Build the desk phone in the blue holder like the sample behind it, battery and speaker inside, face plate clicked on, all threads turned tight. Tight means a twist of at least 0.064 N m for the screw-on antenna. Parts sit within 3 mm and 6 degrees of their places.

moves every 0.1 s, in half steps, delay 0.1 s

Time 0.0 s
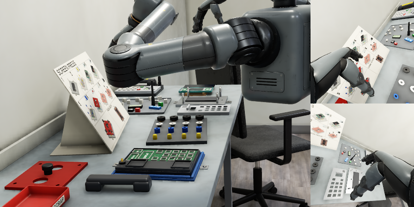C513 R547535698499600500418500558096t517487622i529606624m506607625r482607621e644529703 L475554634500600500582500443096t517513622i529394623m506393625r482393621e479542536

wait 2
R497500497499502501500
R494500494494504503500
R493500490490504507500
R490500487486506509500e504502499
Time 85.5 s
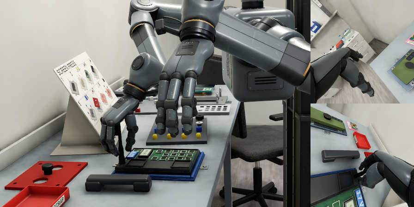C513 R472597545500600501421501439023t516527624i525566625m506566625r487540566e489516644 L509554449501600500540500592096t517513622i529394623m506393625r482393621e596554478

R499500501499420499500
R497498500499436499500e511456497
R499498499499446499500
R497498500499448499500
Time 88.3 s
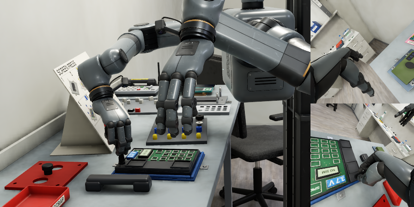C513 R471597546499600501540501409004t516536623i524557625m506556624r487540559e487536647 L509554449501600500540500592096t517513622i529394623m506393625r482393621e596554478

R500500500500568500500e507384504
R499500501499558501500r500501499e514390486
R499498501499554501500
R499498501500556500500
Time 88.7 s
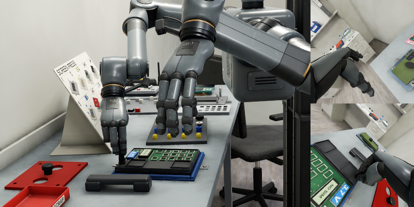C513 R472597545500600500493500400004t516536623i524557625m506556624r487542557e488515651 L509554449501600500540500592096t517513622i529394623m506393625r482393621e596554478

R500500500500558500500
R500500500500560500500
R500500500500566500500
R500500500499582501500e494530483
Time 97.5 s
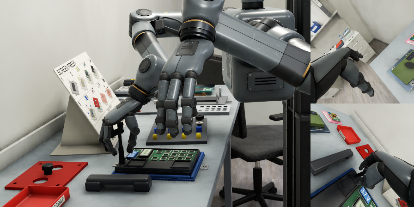C513 R472597545500600500402500480029t519524623i526570624m506570624r487541561e488525639 L509554449501600500540500592096t517513622i529394623m506393625r482393621e596554478

Rr500500504
hold
R501498499
R500498500i500499501r500500501
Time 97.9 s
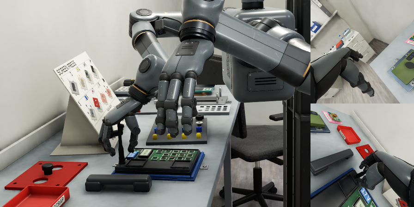C513 R472597545500600500402500480032t517523623i526572624m506571624r487540566e488525639 L509554449501600500540500592096t517513622i529394623m506393625r482393621e596554478

hold
hold
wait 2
R500490503
R499478507500502500500
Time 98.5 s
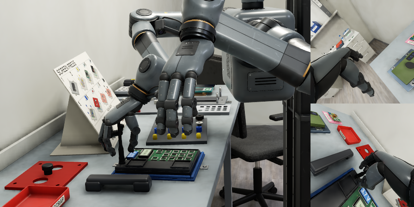C513 R472597545500600500402500480032t517523623i526571625m506571624r487540567e488525639 L509554449501600500540500592096t517513622i529394623m506393625r482393621e596554478

R496478518
R495486531
R493490533
R495492528
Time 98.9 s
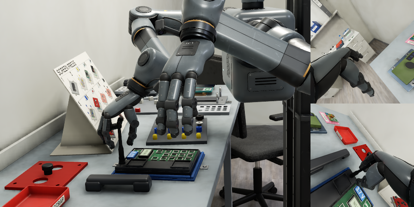C513 R471593550500600500402500481032t517523623i526571625m506571624r487540567e488523643 L509554449501600500540500592096t517513622i529394623m506393625r482393621e596554478

R497494517
hold
hold
hold
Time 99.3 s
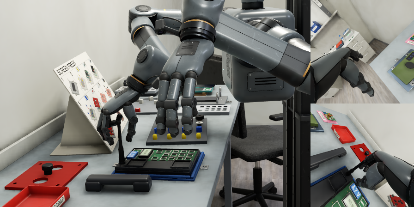C513 R470592553500600500402500481032t517523623i526571625m506571624r487540567e487522647 L509554449501600500540500592096t517513622i529394623m506393625r482393621e596554478

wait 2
Rt500499501i500502500m500499500
Rt500492502i501510502m500492496
Rt500479502i502522502m500477478
Rt500471499i503529499m500476463
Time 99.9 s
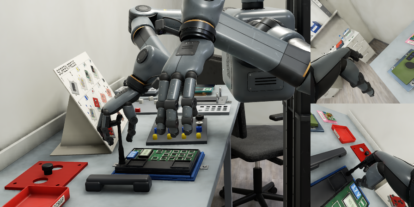C513 R470592552500600500402500481035t517520624i526574626m506569623r487540567e487522647 L509554449501600500540500592096t517513622i529394623m506393625r482393621e596554478

Rt500473497i502524497m500484462
Rm500494476
Rt500492498
Rm500499494
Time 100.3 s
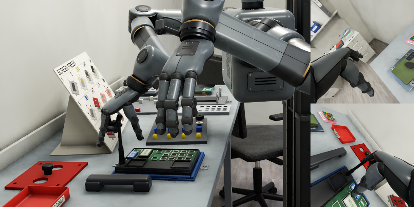C513 R470592552500600500402500481067t517490623i529603625m506545582r487540567e487522647 L509554449501600500540500592096t517513622i529394623m506393625r482393621e596554478

Rm500500495
R500484500t500505502i499495501
R500456500t500511502i499489501e503474506
R499422501i499490500e506456511
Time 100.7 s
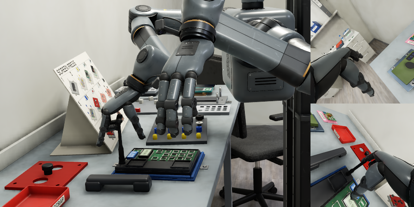C513 R470591552500600500402500481068t517488622i529602625m506544575r487540567e487522647 L509554449501600500540500592096t517513622i529394623m506393625r482393621e596554478

R499390501t500511500i499493499e510446513
R494378517501498499500t500510500i499493499e512444531
R483384543501494499500t500510500i499490500e513452555
R469410574500488500500t500511500i499489500e516466589
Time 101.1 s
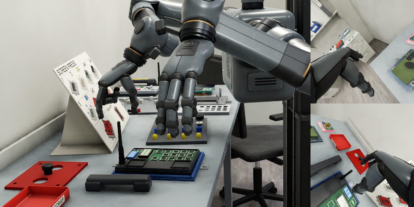C513 R470570554500600500402500480048t517502624i527590625m506544575r487540567e489511650 L509554449501600500540500592096t517513622i529394623m506393625r482393621e596554478

R458450602499482499500t500511500i499489500e521490616
R451480621500480497500t500509500i499489500e529506630
R449496626501480499500t500508500i500495500e541514627
R451500623501480499500t500507500i500495500e550518620
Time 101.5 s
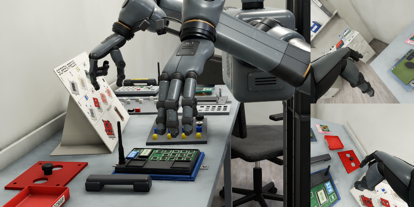C513 R462557574501600500405500469029t517515624i526576625m506544575r487540567e494508674 L509554449501600500540500592096t517513622i529394623m506393625r482393621e596554478

R454500623501478499500t500498499i500496499e560516610
R459500625500478500500t500504499i499489498m500500498r500500498e570510600
R463500629500480500500t500503500i500499500m500500501r500501500
R470500630501480499500t500506499i500496499m500500499r500500499
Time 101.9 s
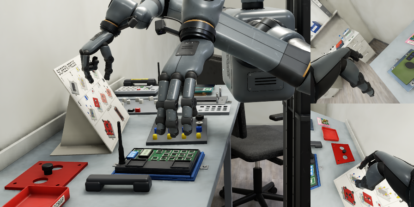C513 R452557601500600500411500454021t517518623i525568624m506544574r487540566e507511698 L509554449501600500540500592096t517513622i529394623m506393625r482393621e596554478

R478500633501478499500t500500501i501504501m500500501r500500501
R487500633500478500500t500501500
R495500633500480500500t500500501
R502500632501480499500
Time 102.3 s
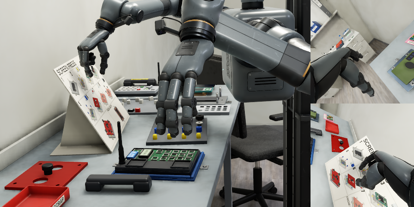C513 R447557629500600500419500441018t517522624i525569625m506544575r487540566e525512713 L509554449501600500540500592096t517513622i529394623m506393625r482393621e596554478

R510500633501478499500
R517500631501478499500
R524500633500480497500
R529498630500480497500
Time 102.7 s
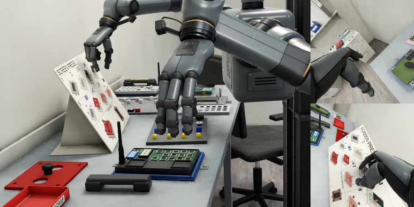C513 R448557658500600501429501430017t517523624i526570625m506544575r487540567e542511719 L509554449501600500540500592096t517513622i529394623m506393625r482393621e596554478

R534500628501480499500
R534500628501480499500
R534500628501480499500
R531510623501480499500
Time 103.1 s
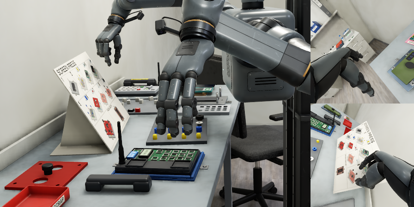C513 R455557686500600501439501420017t517523624i526570625m506544575r487540567e555509721 L509554449501600500540500592096t517513622i529394623m506393625r482393621e596554478

R529526610501484499500
R523540585501488499500
R515550556501490499500
R509558531
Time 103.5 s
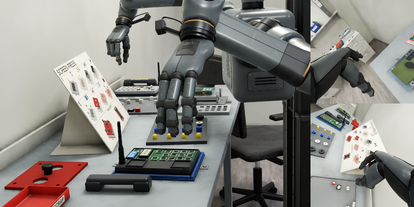C513 R461561709500600501449501414017t517523624i526570625m506544575r487540567e558509721 L509553449501600500540500592096t517513622i529394623m506393625r482393621e596554478

R504560516500498500500
R501564507
R501564501
R503566500
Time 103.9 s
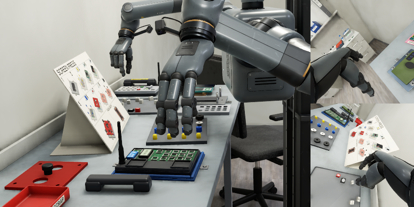C513 R462574714500600501452501413017t517523624i526570625m506544575r487540567e556510721 L509554449501600500540500592096t517513622i529394623m506393625r482393621e596554478

R500564500
R500564500
R500562500
R503562500e480510500
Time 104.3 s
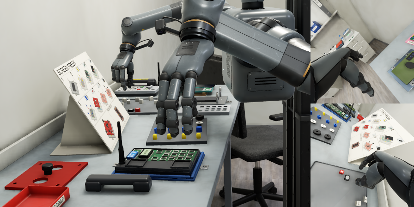C513 R462588714500600501452501413017t517523624i526570625m506544575r487540567e553513722 L509554449501600500540500592096t517513622i529394623m506393625r482393621e596554478

R501558499500500500500
R499542499
hold
hold
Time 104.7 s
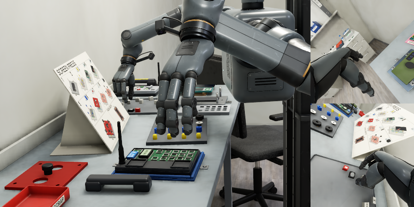C513 R462600714501600501452501413017t517523624i526570625m506544575r487540567e549516722 L509554449501600500540500592096t517513622i529394623m506393625r482393621e596554478

hold
hold
R500500500
hold
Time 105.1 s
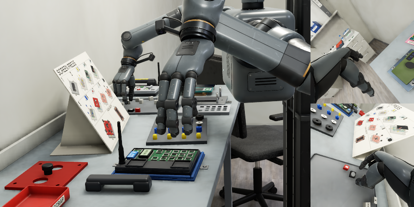C513 R462601714500600501451501413017t517523624i526570625m506544575r487540567e549516722 L509554449501600500540500592096t517513622i529394623m506393625r482393621e596554478

hold
hold
R507518493
R511534489500498500500
R510538490
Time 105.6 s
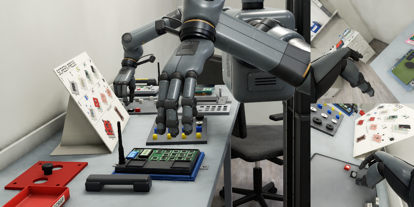C513 R463603713501600501452501412017t517523624i526570625m506544575r487540567e549516722 L509554449501600500540500592096t517513622i529394623m506393625r482393621e596554478

R506530497
R501518499
hold
R501500499
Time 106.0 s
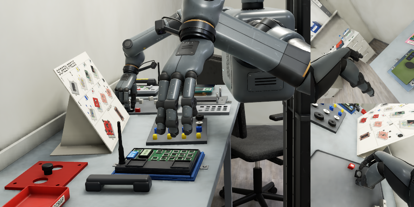C513 R464609712500600501452501412017t517523624i526570625m506544575r487540567e548517722 L509554449501600500540500592096t517513622i529394623m506393625r482393621e596554478

hold
hold
R500504500
R500506500
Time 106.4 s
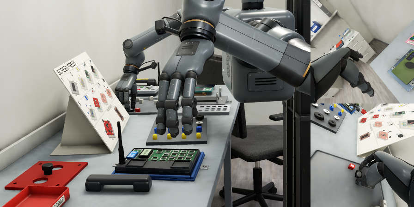C513 R464609712500600501452501412017t517523624i526570625m506544575r487540567e548517722 L509554449501600500540500592096t517513622i529394623m506393625r482393621e596554478

R500508500
R500500500
Ri500501500
hold
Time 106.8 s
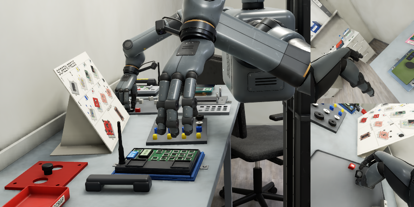C513 R464609712500600501452501412017t517523624i526570625m506544575r487540567e548518722 L509554449501600500540500592096t517513622i529394623m506393625r482393621e596554478

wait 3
R501500501t500504499i500498500
R503500503t500507499i500495500
hold
Rt500504500i500495500
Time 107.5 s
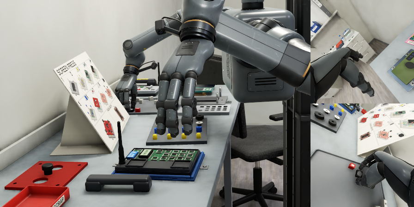C513 R465609712500600501452501412014t517526623i525568625m506544575r487540567e548517722 L509554449501600500540500592096t517513622i529394623m506393625r482393621e596554478

Rt500503500i500495500
Ri500495500
Rt500500499i500498499
Rt501503499i500496498m500500498r500500498
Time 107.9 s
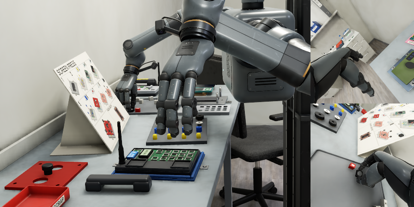C513 R465609712500600501452501412008t517529624i525564625m506544575r487540567e548517722 L509554449501600500540500592096t517513622i529394623m506393625r482393621e596554478

R500490500i500497499m500500497r500500497
R500470500t501505499i500496499
R500444500m500500497r500500497
R500422500m500500497
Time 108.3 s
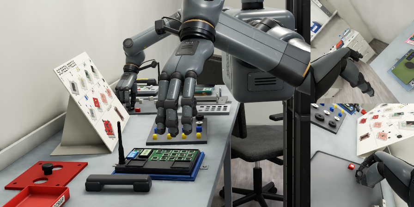C513 R465606712501600501452501412008t517529623i525563625m506544572r487540564e549516722 L509554449501600500540500592096t517513622i529394623m506393625r482393621e596554478

R499402499r500501498
R497384500
R499372499499502499500
R497370497
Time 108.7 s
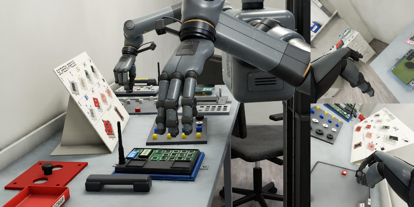C513 R465586712500600501452501412008t517529623i525563625m506544569r487541562e556512722 L509554449501600500540500592096t517513622i529394623m506393625r482393621e596554478

R491378477500502497500
R480396446500506497500
R468426415501510496500
R461462391500514494500
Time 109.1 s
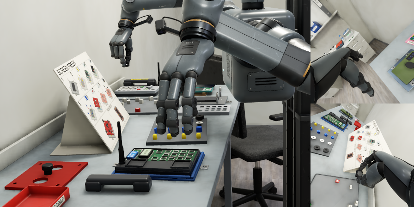C513 R463560707501600501450501414008t517529623i525563625m506544569r487541562e559509721 L509553449501600500540500592096t517513622i529394623m506393625r482393621e596554478

R458488377500516494500
R457498376500516494500
R461500374500516494500e441502492
R465502373499518493500e438502489
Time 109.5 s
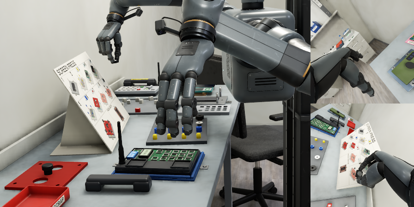C513 R454555682506600501441505419008t517529623i525563625m506544569r487541562e550510721 L509554449501600500540500592096t517513622i529394623m506393625r482393621e596554478

R472500374499522496500
R482502370499528496500
R493500370499534496500
R506502371497540494500
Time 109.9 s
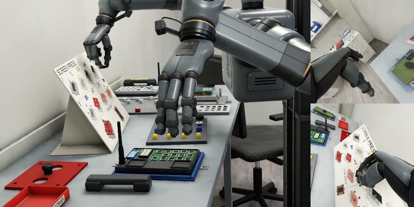C513 R448555654511599499429507430008t517529623i525563625m506544569r487541562e536511718 L509554449501600500540500592096t517513622i529394623m506393625r482393621e596554478

R519500373497544494500e450490474
R530500375497548494500
R541498378496554496500
R551500382496558496500
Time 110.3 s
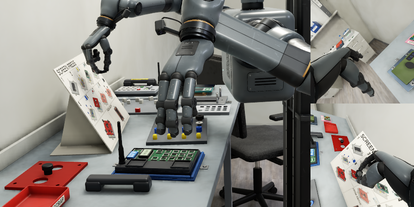C513 R452555627515599494411510455008t517529623i525563625m506544569r487541562e524509712 L509554449501600500540500592096t517513622i529394623m506393625r482393621e596554478

R560500388494560497500
R564500389494562497500e429476424
R566500391494560497500e427470406
R566502393493560499500e430470389
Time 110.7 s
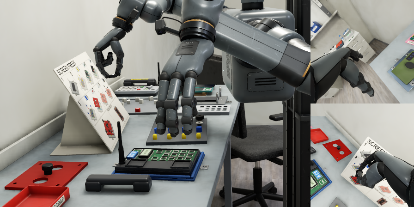C513 R464555602513598484401512496008t517529623i525563625m506544569r487541562e510506699 L509553449501600499540500592096t517513622i529394623m506393625r482393621e596554478

R560512405493554499500e441476386
R547528423496544499500
R535542447496532499500
R522550466497520500500
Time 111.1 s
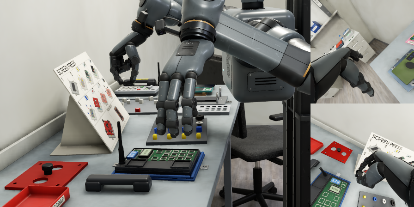C513 R477558581507597477407514533008t517529623i525563625m506544569r487541562e497501676 L509554449501600500540500592096t517513622i529394623m506393625r482393621e596554478

R514556480497512500500
R508560489499508499500t500504499
R504562496
R501562499e490524490
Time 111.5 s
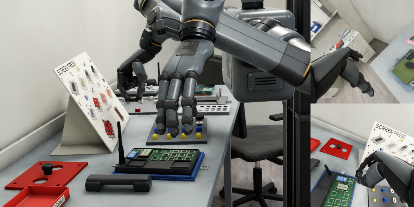C513 R480570575504597475411515543008t517530623i525563625m506544569r487541562e493506666 L509554449501600500540500592096t517513622i529394623m506393625r482393621e596554478

R500562500e491522489
R501562501
R501564501
R500562500
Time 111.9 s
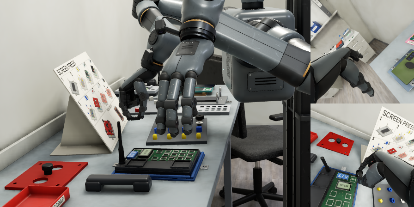C513 R481584575504597475411515543007t516530623i525563625m506544569r487541562e490511664 L509554449501600500540500592096t517513622i529394623m506393625r482393621e596554478

R500560500
R501556501
R501542501e496518493
R501520501
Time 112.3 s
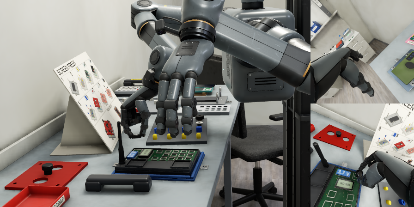C513 R480597575504597475411515543007t516530623i525563625m506544569r487541562e488519662 L509554449501600500540500592096t517513622i529394623m506393625r482393621e596554478

hold
hold
hold
hold
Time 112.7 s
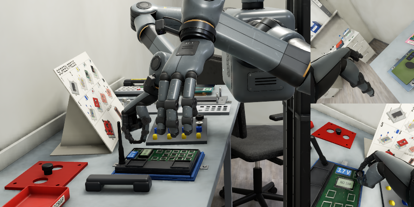C513 R481599575504597475411515543007t516530623i525563625m506544569r487541562e488520661 L509554449501600500540500592096t517513622i529394623m506393625r482393621e596554478

R500512497497504497500
R500522497497506494500
R499522499497506494500
R499514501
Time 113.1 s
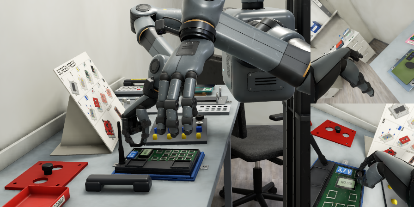C513 R481602575506596473413518546007t516530623i525563625m506544569r487541562e488521661 L509554449501600500540500592096t517513622i529394623m506393625r482393621e596554478

R499510504
R499508504
R497504503
R497504503
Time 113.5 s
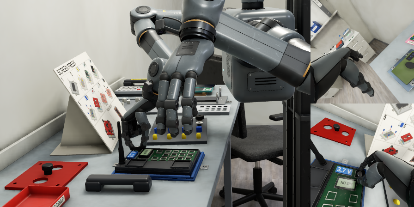C513 R480604575506596472413519546007t516529623i525563625m506544569r487541562e488523661 L509554449501600500540500592096t517513622i529394623m506393625r482393621e596554478

hold
Rt501503500i500498500
R500502503t500501500i500499500
Rt499500500i500501500
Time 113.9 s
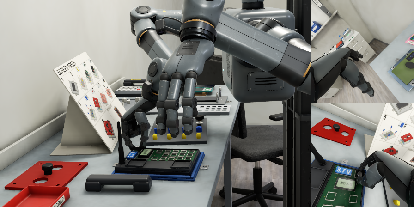C513 R480604575506596472413519546008t517529623i525562625m506544569r487541562e488523662 L509554449501600500540500592096t517513622i529394623m506393625r482393621e596554478

Rt500499500i500502500
Rt500498500i501504500
Rt500497500
hold
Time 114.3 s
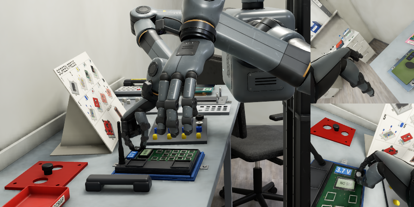C513 R480604576506596472413519546009t517528623i525563624m506544569r487541562e488523662 L509554449501600500540500592096t517513622i529394623m506393625r482393621e596554478

Ri500504501
Rt500498500i501505501
Rt500499500
Rt500501500i501506501
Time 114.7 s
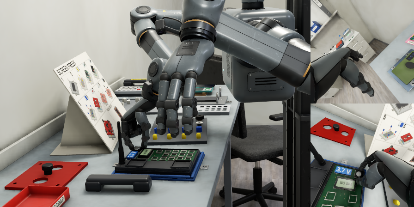C513 R480604575506596472413519546012t516525623i525563624m506544569r487541562e488523662 L509554449501600500540500592096t517513622i529394623m506393625r482393621e596554478

Rt500501500
Ri501507502
R499500501
R499490504
